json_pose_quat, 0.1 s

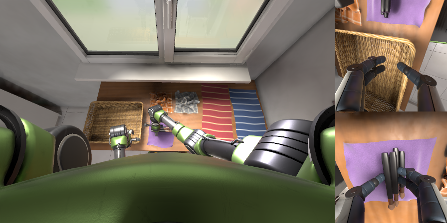R 312 81 55, 1 0 -100, 100 -2 1, 25, tips 0 -22 145, 12 21 147, -12 21 147. L 242 256 142, 37 0 -93, -93 0 -37, 24, tips 0 22 145, 12 -20 146, -12 -20 146. Base. Head 0 69. Camera 87 1 1027, 36 0 -93, 0 -100 0
{"right": {"position": [0.312, 0.081, 0.055], "rotation": [0.002, 0.714, 0.700, 0.005], "gripper": 0.025, "thumb": [0.000, -0.022, 0.145], "index": [0.012, 0.021, 0.147], "middle": [-0.012, 0.021, 0.147]}, "left": {"position": [0.242, 0.256, 0.142], "rotation": [0.136, -0.694, 0.694, -0.133], "gripper": 0.024, "thumb": [0.000, 0.022, 0.145], "index": [0.012, -0.020, 0.146], "middle": [-0.012, -0.020, 0.146]}, "base": [0.000, 0.000, 0.000], "head": [-0.001, 1.200]}

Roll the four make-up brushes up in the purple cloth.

{"right": {"position": [0.330, 0.082, 0.044], "rotation": [-0.001, 0.714, 0.700, 0.001], "gripper": 0.011, "thumb": [0.000, -0.013, 0.142], "index": [0.012, 0.014, 0.145], "middle": [-0.012, 0.013, 0.145]}, "left": {"gripper": 0.025, "thumb": [0.000, 0.021, 0.145], "middle": [-0.012, -0.019, 0.147]}}
